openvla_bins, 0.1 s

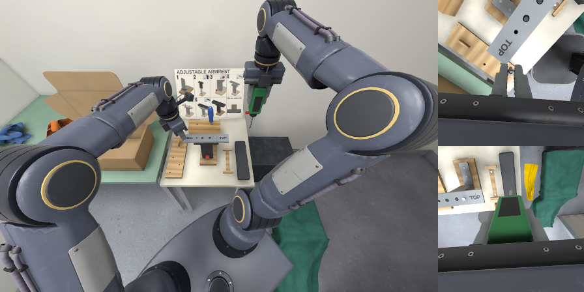R 132 -162 531, 0 60 80, 100 1 0, 42. L -149 -42 614, 13 52 84, 56 66 -50, 10. Base. Camera 697, 0 -60 -80

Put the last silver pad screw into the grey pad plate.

128 128 128 128 128 128 72 140 124 135 128 128 128 0 128 128 128
